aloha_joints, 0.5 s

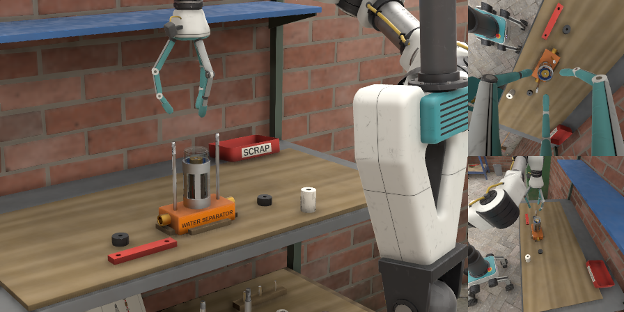R joints 121 31 -93 97 114 -97 80, 588 -86 272, 0 1 -100, 97 -22 -1, 69, tips 0 -41 200, 35 20 199, -35 21 199. Torso joints 287. Base. Camera -491 1066 637, 61 -74 -29, -77 -64 -1
[2.118, 0.537, -1.628, 1.688, 1.989, -1.692, 1.393, 0.39, 0.000, -0.041, 0.200, 0.035, 0.020, 0.199, -0.035, 0.021, 0.199, 0.287, 0.000, 0.000, 0.000]

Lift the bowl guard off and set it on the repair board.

[1.990, 0.611, -1.735, 1.834, 1.835, -1.526, 1.413, 0.40, 0.000, -0.041, 0.200, 0.036, 0.021, 0.199, -0.036, 0.021, 0.199, 0.286, 0.000, 0.000, 0.000]
